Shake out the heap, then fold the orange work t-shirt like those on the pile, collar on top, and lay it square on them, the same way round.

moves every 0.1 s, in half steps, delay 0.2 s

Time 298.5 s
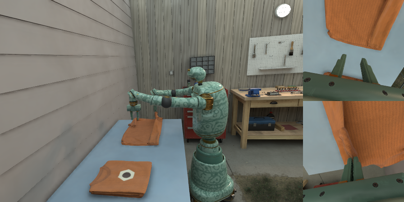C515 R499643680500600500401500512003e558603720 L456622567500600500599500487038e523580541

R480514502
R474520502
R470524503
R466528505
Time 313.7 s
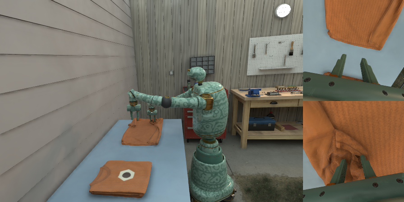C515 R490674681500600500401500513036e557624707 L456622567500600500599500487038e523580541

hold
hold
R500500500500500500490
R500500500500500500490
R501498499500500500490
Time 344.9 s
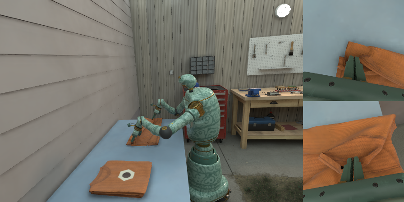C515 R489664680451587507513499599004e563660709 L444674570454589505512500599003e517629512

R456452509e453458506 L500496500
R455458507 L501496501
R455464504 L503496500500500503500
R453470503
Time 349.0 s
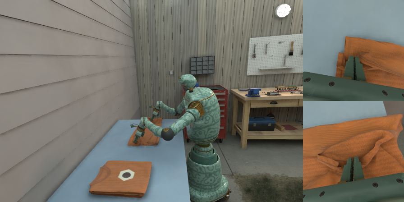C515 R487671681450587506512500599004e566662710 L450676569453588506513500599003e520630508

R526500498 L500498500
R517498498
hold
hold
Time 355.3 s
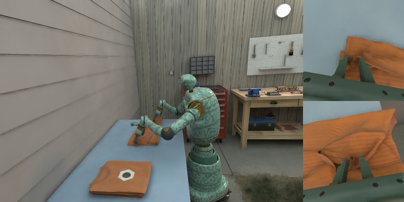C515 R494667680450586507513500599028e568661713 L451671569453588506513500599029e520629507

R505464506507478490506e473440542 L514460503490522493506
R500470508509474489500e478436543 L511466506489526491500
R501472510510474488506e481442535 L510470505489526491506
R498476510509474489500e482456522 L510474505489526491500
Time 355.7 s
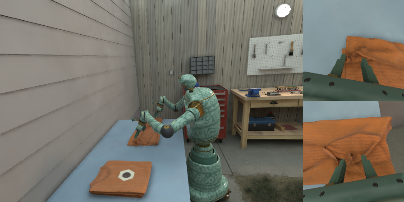C515 R496656681454589504499495600040e562648723 L455660569458590507527505596040e518622505

R494478511509472489506e484468512 L510476505489528491506
R495480513509472489500 L508480506489528491500
R495482513509474489506 L507480504489526491506
R494484514509474489500e487462512 L508482506489526491500
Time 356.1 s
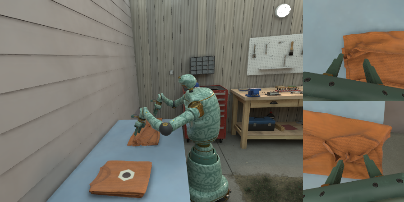C515 R495652683461592502480489597052e559641726 L457656570464593508544510589052e517619506

R492484515510474488506e488456517 L508482506489526491506
R492484515509474489500e487464510 L507480504489526491500
R494482514510474490506e488466508 L508480503489528491506
R495480515510474490500 L510478505489528491500
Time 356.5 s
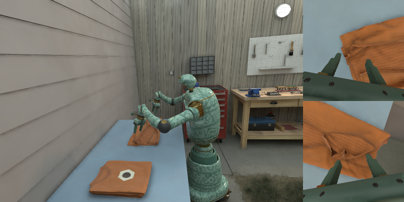C515 R494649686469595502460485590064e556633728 L458652571472596506562513577064e514616509

R495478515509474489504 L508476503489526491504
R497478514506472489500e490464507 L508474503490526493500
R495476513505472490504e495460510 L511472503495528494505
R497472514503472492500e497462508 L513470502496528493500
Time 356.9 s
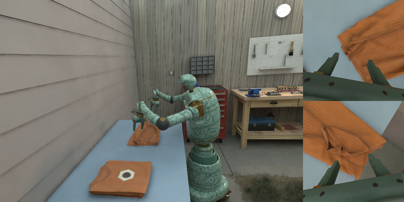C515 R492644689476597502441484579074e553626729 L460647572479598503578514561074e512612512

R497470514502472493505e496464507 L513468502496528493504
R497474514503472492500e493464504 L511470503496530493500
R497472514503472492504e496462504 L511470503496530493504
R498470516503472492500e497462503 L513468502496528493500
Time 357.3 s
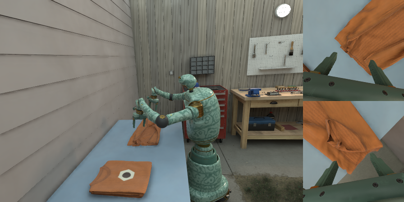C515 R491638692484599500422487561083e552616731 L463640573486599504591511539083e511607514

R498470516502472490504e496464501 L516466502496528493504
R497470517502470490500e494462500 L513466502496528493500
R495470515503470492505e493462498 L511468500495528494505
R497468517502472493500e496462498 L514466500495528494500
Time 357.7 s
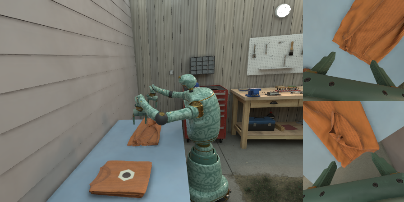C515 R491632695490599499411492545091e551609732 L465634573492600504598507520091e510603515

R498468516502472493503e497462497 L516464502496528493503
R498470516503476492500e496462496 L514466500497526494500e501464507
R500474514502480493500e496466496 L513472499497522494500e504462502
R500480511502484496500e499474496 L510480499499516496500e501470501
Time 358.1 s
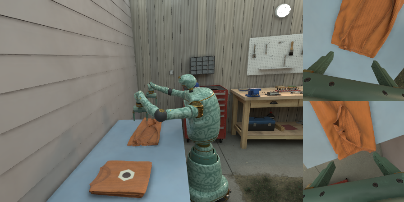C515 R490626699496600499403497524099e550601731 L468626573497600502600503499099e510597517

R501488507502488496500e500482497 L506486500497512497500e501476504
R500492503501494499500 L504492499499506499500
R500496500 L501496499
hold
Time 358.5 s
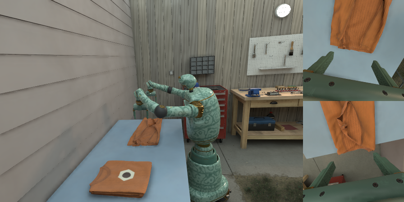C515 R489622701500600500401500513099e549595730 L469622573500600500599500487099e510590517

hold
R499502496500496500500 L505502509500496500500
R495506491500490500496 L509506519501490501496
R489512486501484501500e490498493 L515510530501484501500
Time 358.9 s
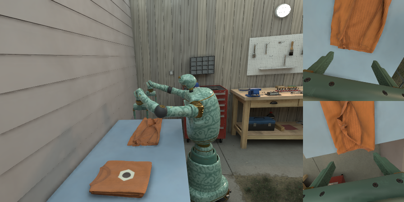C515 R489622701500600500401500512099e549595730 L469622573500600500599500487099e510590517

R486514480503478503496e489496491 L517516539501478501495
R484516477503474503500e488500490 L523518547503474503500
R482520475503470503495e482508487 L525520553503470503496
R480522473503470503500e479516484 L525520556504470502500
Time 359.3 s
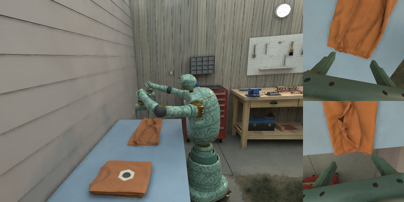C515 R487625697499600501400499498090e547595729 L472625581499600501600501501090e509590519

R480522473503470503496 L524520557506470503495
R481522471503468503500 L525522556504468504500
R481520471503468503495 L525522553503470503496
R480520473503470503500 L524520554504470502500
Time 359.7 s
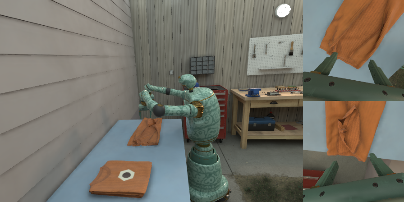C515 R482630691497600503403498475081e543598725 L478630593496600503597503525081e508590525

R480520473503470503496 L525520556504470502495
R480520473503470503500 L525520556504470502500
R480522473503470503495 L525520556506470503496
R481522471503468503500 L525520556504470504500e493504542
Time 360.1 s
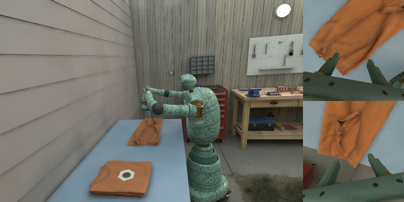C515 R477635685494600504412497453072e538603720 L483635605494600504588504547072e506590532

R481520471503468503496 L524520554503468503495
R480520473503470503500 L524522554504468502500
R478520471501470504495 L524520554506470503496
R480520470503470503500 L527520555506470503500
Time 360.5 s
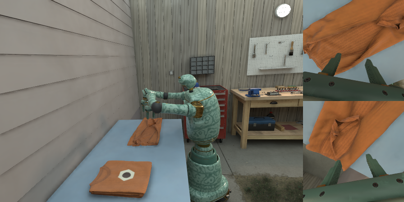C515 R472640679492600505426497433063e534609715 L488640618491600504574504567063e504590542

R481520471503470503496 L525520556503470503495
R480520473504468504500 L524520554503470503500
R480520473504468504495e488536467 L525520556506470503495
R480520470503470503500 L527520555506470503500
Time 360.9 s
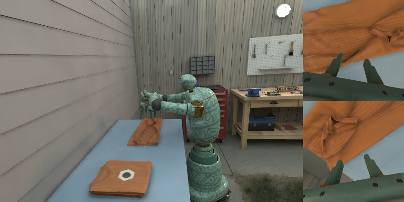C515 R468645673489599504443497418054e530614709 L494645630488599504557504582054e504588553

R480520470503470503495 L524520554504470502496
R481520471503470503500 L524522554503470503500
R481520471503470503497 L525520553504470504497
R481518474501472504500 L524518549506472503500
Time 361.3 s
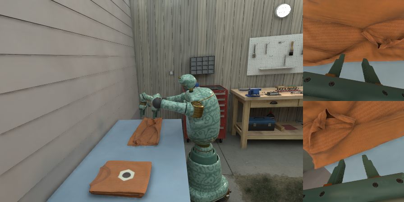C515 R462650665486599504467499406044e527622699 L500651644485599503533502594045e508588570

R484514477501476504500 L520516542504476502500
R488510484503482503500 L515512530501482501500
R493508487503488503500 L509506521501488501500
R497502494501494501500 L505502511
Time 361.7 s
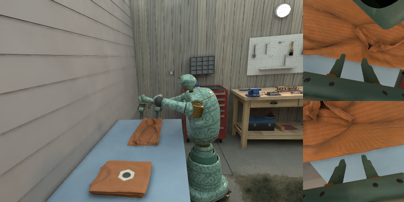C515 R459654661484599502483499401041e526626695 L504654652483599502516501599042e510588578

L503500503501500501497
L501500499500500500497
L501500499500500500500
hold
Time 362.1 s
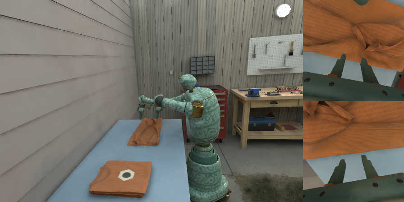C515 R458655660483599502488500401041e526626693 L504655654482598502512500599039e512588581

hold
R501500499
B500494500
B500483500
B499471500
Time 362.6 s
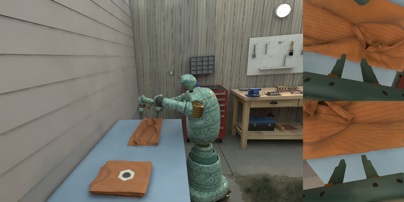C515 R458655660483599503487500401041e526627694 L505655655482598502512500599039e512588582

B499461499
L503498503 B499453500
B499449500
B499447500
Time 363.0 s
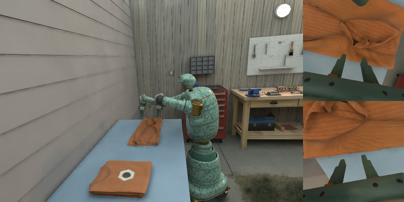C515 R460655674483599503487500401041e527627704 L507655668482598502512500599039e514588593

B499449499
B499454500
B499462500
B499471500
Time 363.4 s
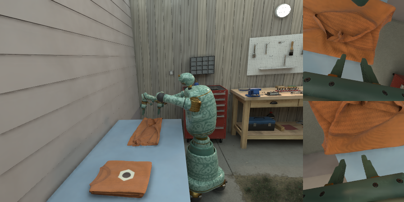C515 R464655699483599502487500401041e531627732 L510655694482598502512501599039e518588620

B500483500
hold
hold
hold
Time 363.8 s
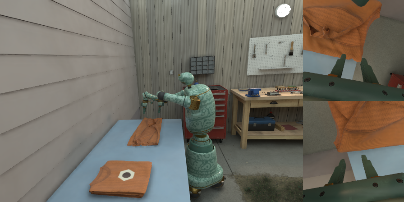C515 R465655708483599502487500401041e533627740 L512655702482598501512501599039e519588629

hold
hold
hold
hold
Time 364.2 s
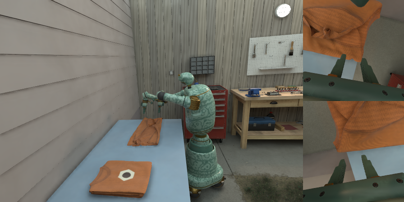C515 R465655707483599502487500401041e533627740 L511655702482598502512500599039e519588628

R501506501 L503506500
R501514501 L504514502
R501524501 L506524503
R501530501 L507532502
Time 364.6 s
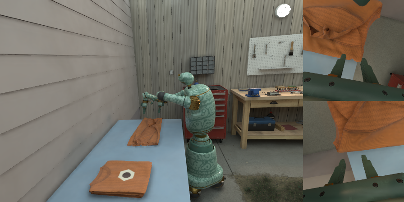C515 R465656707483599503487500401041e533628740 L512656702482598502512500599039e519589629

R501538504 L508538503
R501544504 L510544505
R500544506 L510546505
R500544506 L511544503
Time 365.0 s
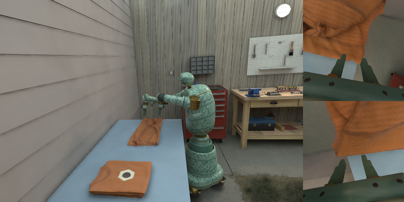C515 R465665708483599502487500401041e535633740 L513665702483598502512500599039e519594630

R501540504 L508540503
R503534503 L507534502
R501526501 L506526500
R501518501499500501500 L504518502
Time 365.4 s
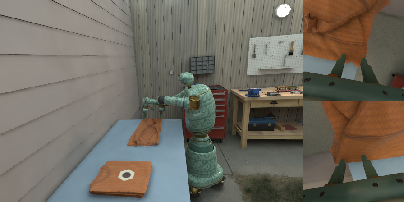C515 R465673709483599502487500401041e536636740 L515673703482598502512500599039e519598632

R501508501499500501497
L503502500
hold
hold
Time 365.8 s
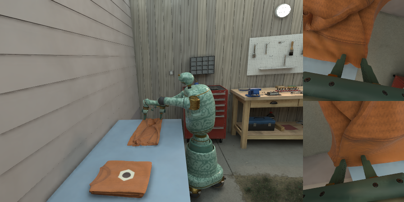C515 R465677710483598502487500401039e538638740 L516677703482598502512500599039e519601633

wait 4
R500500500 L500500500
R499504499 L500504500
R499506499 L500506500
R500506500 L500504500
R500504500 L500504500
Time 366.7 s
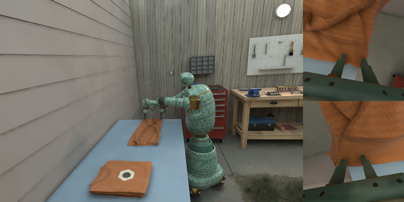C515 R465677710483599502487500401038e538638740 L516677703482598502512500599039e519602633

R500504500500500500496 L500504500500502500495
L500504500
R500504500 L500504500
hold
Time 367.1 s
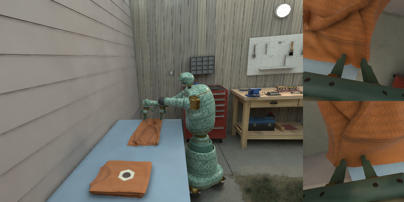C515 R465678710483599502487500401035e538639739 L515678703483598502513500599034e519603633

R500504500500500500494 L499504499500500500495
R500506500
R500506500500500500494 L499504499500500500494
hold
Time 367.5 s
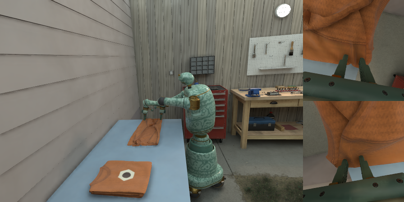C515 R465678710483598502487500401029e538639739 L515678703483598502513500599029e519603633

R501506501500500500495 L500504500500500500494
hold
R501506501501500499494 L499506499500500500495
hold
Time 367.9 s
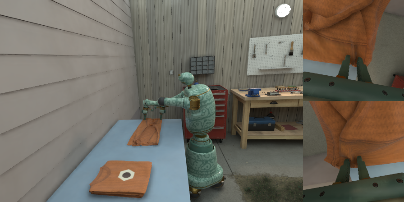C515 R465678709482598502487499401019e538639740 L515678703483598503513500599018e519603632

R500506500500500500493 L499504499499500499493
R500506500500500500493 L499504499497500500493
L500506500499500501495
hold
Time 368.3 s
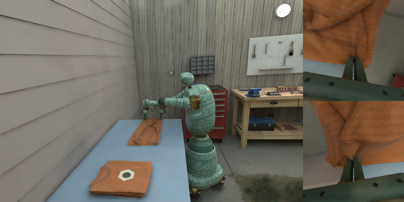C515 R465678709482598502487500401005e538639739 L515678703483599502513500599005e519603633

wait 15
L499506499
hold
hold
hold
hold
R500508503
hold
R501506501
hold
hold
R500508500
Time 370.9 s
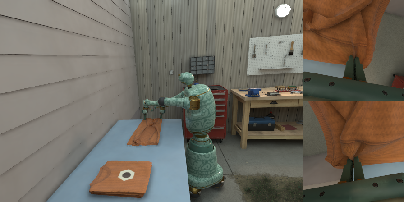C515 R465678709482598502487500401005e538639739 L515678703483598502513500599002e519603633

hold
hold
R500506503
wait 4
R500508500
hold
hold
R501506501
hold
hold
R499508501
hold
R501506501
hold
hold
hold
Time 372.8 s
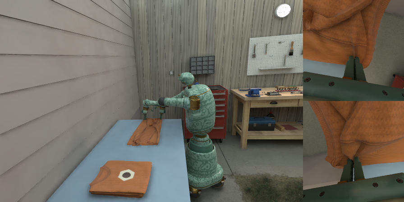C515 R465678709482598502487500401005e538639739 L515678703483598502513500599002e519603633

R500508500
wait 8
R500496500 L499494496
R500484497 L499482493
R500474494 L499474493
R502470493500500500495 L502470496
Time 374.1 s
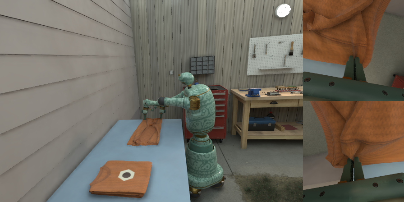C515 R465677709483599502487500401004e537638739 L515677703483598502513500599002e519601632

R499470493 L503470494
R499474496 L500474494
R502484496 L499484496
R501494499 L501494499
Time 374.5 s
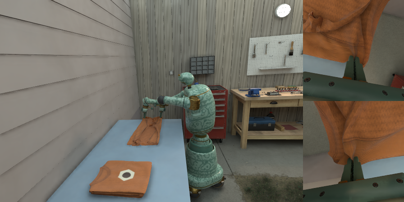C515 R464671708483599502487500401003e536635739 L515671702483598502513500599002e518597630

hold
hold
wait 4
R500492497 L500492497
R500482494 L500482494
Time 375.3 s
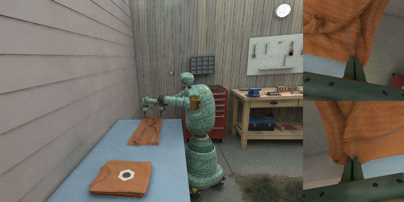C515 R464670708483599502487500401003e536635739 L515670701483598502513500599002e518597630

R500472492 L500472492
R500464489 L500464489
R499456484 L499456484
R499452482 L500452483
